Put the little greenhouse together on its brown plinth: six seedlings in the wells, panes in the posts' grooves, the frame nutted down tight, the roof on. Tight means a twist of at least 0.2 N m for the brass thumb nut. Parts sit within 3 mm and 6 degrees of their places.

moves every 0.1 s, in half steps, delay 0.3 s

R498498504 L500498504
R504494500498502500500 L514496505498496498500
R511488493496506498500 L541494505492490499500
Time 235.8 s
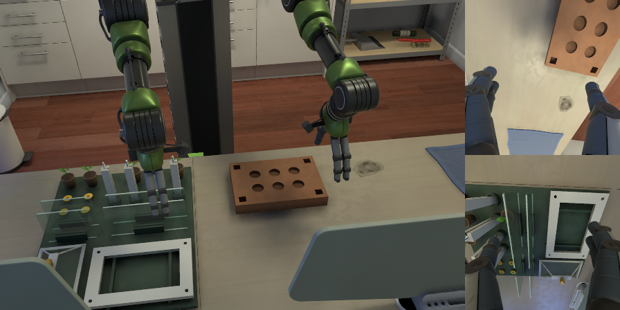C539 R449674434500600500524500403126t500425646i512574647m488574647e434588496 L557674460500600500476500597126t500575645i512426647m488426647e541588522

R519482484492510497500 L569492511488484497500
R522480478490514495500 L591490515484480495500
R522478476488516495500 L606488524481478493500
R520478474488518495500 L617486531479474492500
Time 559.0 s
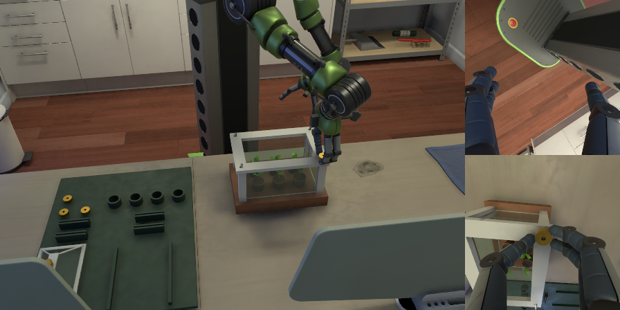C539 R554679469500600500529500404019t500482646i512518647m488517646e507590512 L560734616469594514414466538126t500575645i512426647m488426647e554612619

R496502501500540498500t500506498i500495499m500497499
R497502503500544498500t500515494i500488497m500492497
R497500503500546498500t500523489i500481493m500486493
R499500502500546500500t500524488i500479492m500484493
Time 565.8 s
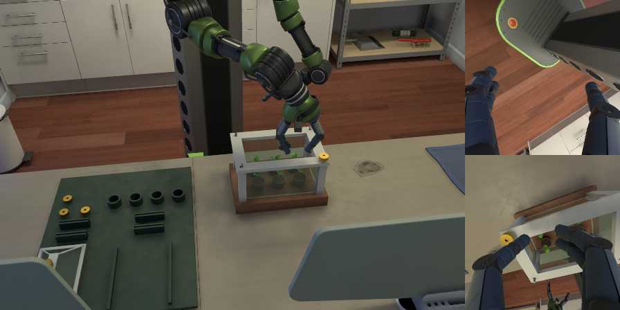C539 R530671467501600500401501514037t500473645i512526647m488526647e457609536 L535734614469594514414466538126t500575645i512426647m488426647e529612616

hold
hold
hold
hold
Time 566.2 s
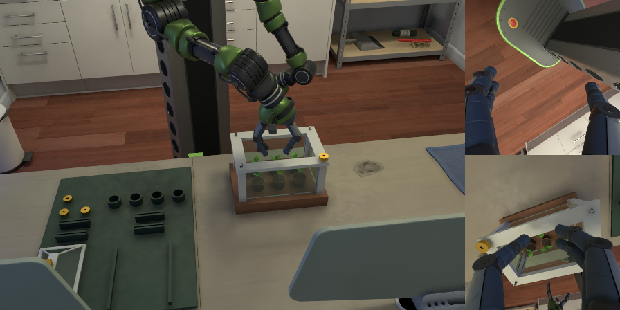C539 R524671466500600500401500513037t500473645i512526647m488526647e453609535 L529734613469594514414466538126t500575645i512426647m488426647e525612615

hold
hold
hold
hold
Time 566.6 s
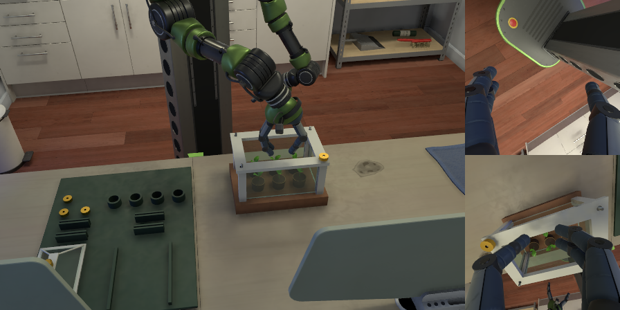C539 R525671466500600500401500513037t500473645i512526647m488526647e453609535 L530734613469594514414466538126t500575645i512426647m488426647e524612616

hold
hold
hold
R484482502
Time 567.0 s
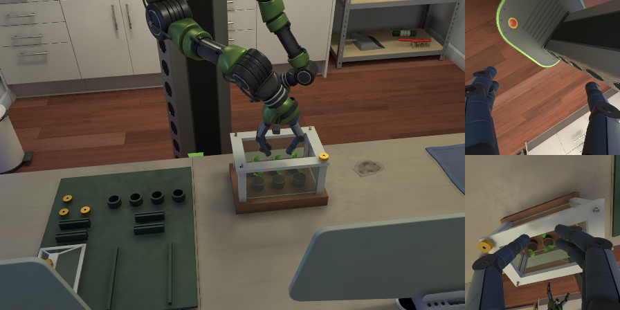C539 R525671466500600500401500513037t500473645i512526647m488526647e453609535 L530734613469594514414466538126t500575645i512426647m488426647e525612616

R469468501500504500500
R439470503500508500500
R411484506500514500500
R384502506500518500500
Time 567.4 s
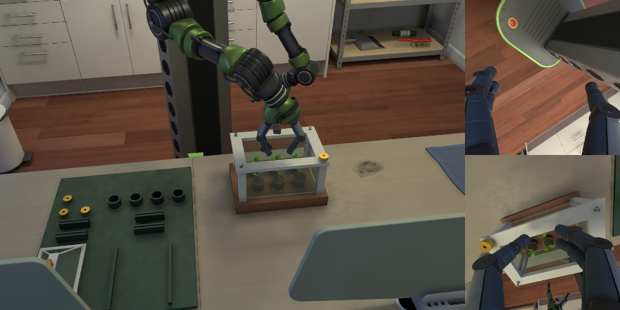C539 R524669466500600500401500513037t500473645i512526647m488526647e452609536 L530734613469594514414466538126t500575645i512426647m488426647e525612616

R372514507500522500500
R364522507500524500500
R364524507500526500500
R364526507500526502500
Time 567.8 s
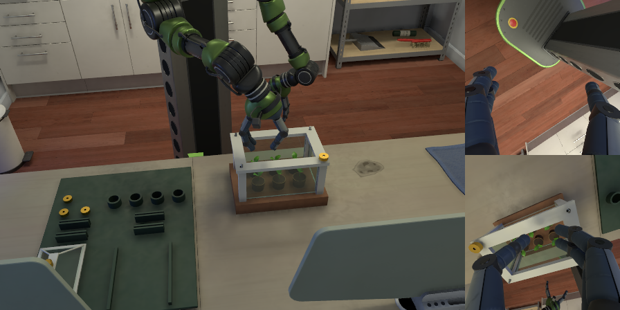C539 R509667466501600500402501522037t500473645i512526647m488526647e443611545 L530734613469594514414466538126t500575645i512426647m488426647e525612616

R366526506500526502500
R366528506500528502500
R366528506499528502500
R364530507499530502500
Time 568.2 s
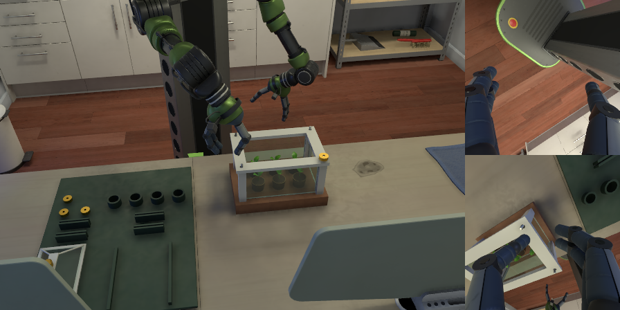C539 R485671467501600500407501536037t500473645i512526647m488526647e437612555 L530734613469594514414466538126t500575645i512426647m488426647e525612616

R364530507499530502500
R366532506500530502500
R366534506500530502500
R366536506500530502500
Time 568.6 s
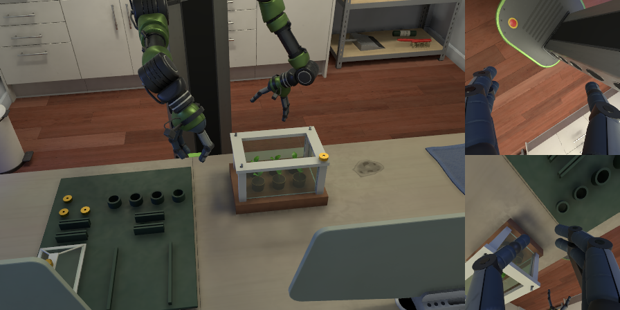C539 R462676468501600500414501552037t500473645i512526647m488526647e436612563 L530734613469594514414466538126t500575645i512426647m488426647e525612616

R365538505499530502500
R367538504499528502500
R367540504499528502500
R368542506500528502500
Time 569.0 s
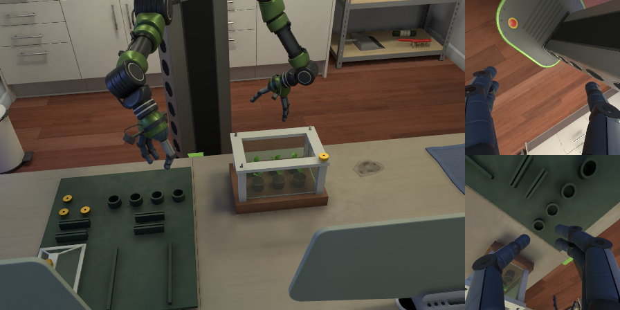C539 R439682469501600500425501566037t500473645i512526647m488526647e438612564 L530734613469594514414466538126t500575645i512426647m488426647e525612616

R368544506500528502500
R367546504500528502500
R369546504500528502500
R369548504501526504500
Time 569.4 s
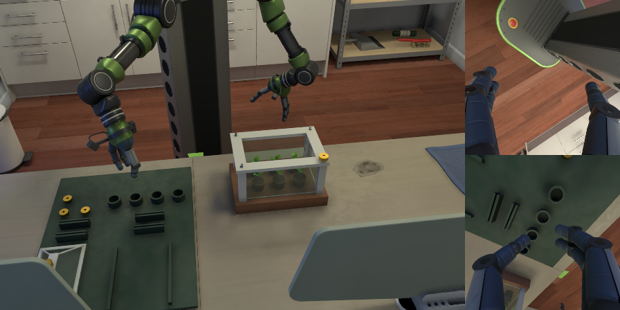C539 R417689470502600500437501578037t500473645i512526647m488526647e438612559 L530734613469594514414466538126t500575645i512426647m488426647e525612616

R371546505501526504500
R375544504500524502500
R386540506500520502500
R402534504500516502500
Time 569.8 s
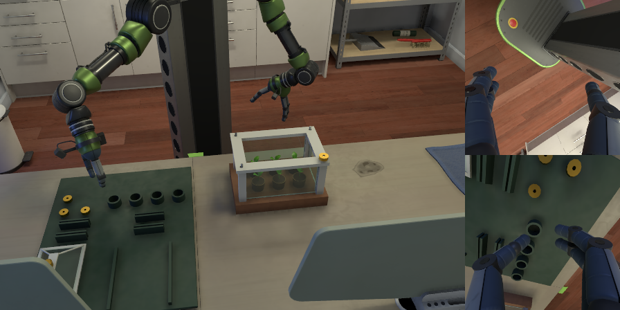C539 R394698471501600500450501587037t500473645i512526647m488526647e432612550 L530734613469594514414466538126t500575645i512426647m488426647e525612616

R425526504500512502500
R453516503
R478506503
hold
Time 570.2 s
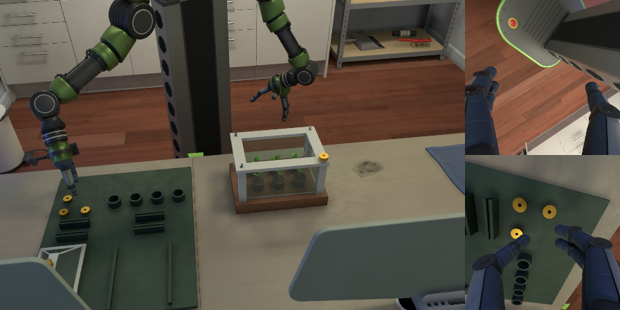C539 R376705471501600500461500592037t500473645i512526647m488526647e422610541 L530734613469594514414466538126t500575645i512426647m488426647e525612616

hold
hold
hold
hold
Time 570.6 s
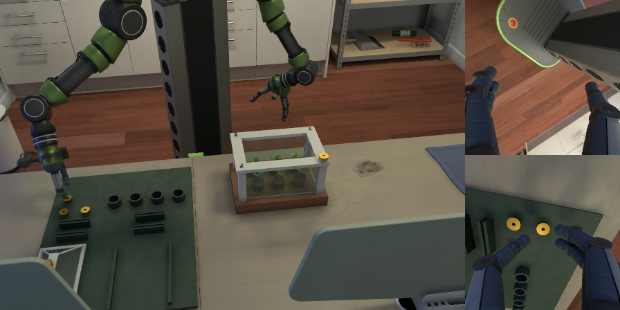C539 R371706471501600500463500593037t500473645i512526647m488526647e420610540 L530734613469594514414466538126t500575645i512426647m488426647e525612616

R502498500
hold
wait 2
R500512502500502500500
R500528502
